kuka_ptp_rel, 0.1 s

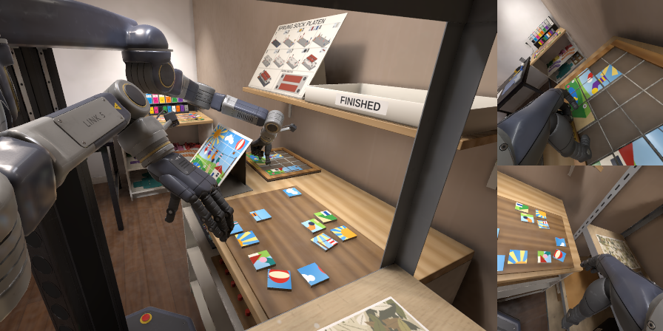R joints 32 77 -95 136 41 -103 98, 343 -80 174, 0 0 -100, 100 0 0, 96, tips 15 -12 123, 21 106 124, 4 106 125, -13 107 122, -28 104 102. L joints 84 71 -103 73 44 -93 125, 327 609 30, 0 0 -100, 60 -80 0, 36, tips 15 -12 112, 16 -82 113, 6 -43 71, -10 -39 62, -21 -39 56. Torso joints 623. Base. Camera 535 -444 458, -23 89 -39, 97 26 1

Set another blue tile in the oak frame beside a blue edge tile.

R: PTP_REL {A1 -0.04, A2 0.04, A3 0.15, A4 0.01, A5 0.13, A6 -0.08, A7 -0.02}
L: PTP_REL {A1 -1.37, A2 -0.22, A3 -0.23, A4 2.43, A5 -0.44, A6 -1.08, A7 1.25}
L: GRIP(36.0)
